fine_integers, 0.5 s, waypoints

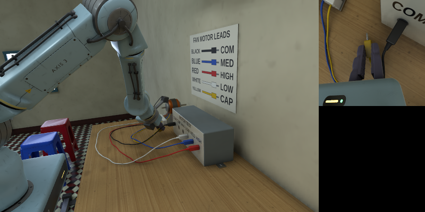R 554 267 37, 51 44 -74, 64 -77 -1, 11. Camera 372 -508 342, 22 94 -26, 97 -24 -7
55350,26736,3682,-25549,-9134,-9815,1141

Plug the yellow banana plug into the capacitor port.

55288,25395,8232,-27735,-4773,-10709,0
